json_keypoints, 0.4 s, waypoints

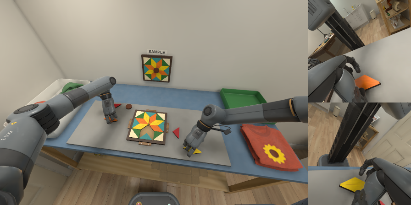R 359 -199 34, -1 0 -100, -65 76 0, 25, tips 17 18 108, 27 75 109, 6 44 75, -13 40 66. L 552 272 35, 0 -1 -100, 92 39 -1, 26, tips 17 -17 108, 27 -75 110, 6 -44 75, -13 -40 66. Base. Camera 130 0 631, 68 0 -73, -1 -100 0
{"right": {"points": [359.3, -198.6, 153.6, 373.3, -216.1, 33.6, 344.0, -182.1, 33.6], "thumb": [16.8, 18.0, 107.6], "index": [26.5, 74.7, 108.9], "middle": [5.6, 43.8, 74.5], "ring": [-13.1, 40.5, 66.5]}, "left": {"points": [553.0, 273.1, 154.5, 573.5, 281.2, 34.4, 531.4, 263.3, 34.7], "thumb": [17.1, -17.4, 108.1], "index": [26.6, -75.3, 109.5], "middle": [5.6, -43.9, 74.6], "ring": [-13.1, -40.1, 66.3]}, "base": [0.0, 0.0, 0.000]}

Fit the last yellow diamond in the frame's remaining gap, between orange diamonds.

{"right": {"points": [359.3, -198.7, 153.6, 373.4, -216.3, 33.6, 343.9, -182.1, 33.6], "thumb": [16.9, 18.5, 107.6], "index": [26.2, 74.7, 108.8], "middle": [5.6, 44.2, 74.2], "ring": [-13.3, 40.0, 65.7]}, "left": {"points": [553.4, 273.2, 140.9, 574.0, 281.5, 20.8, 531.8, 263.5, 21.1], "thumb": [17.3, -18.1, 108.2], "index": [26.1, -75.4, 109.5], "middle": [5.6, -43.9, 74.7], "ring": [-13.3, -40.2, 65.9]}, "base": [-0.1, 0.0, 0.000]}
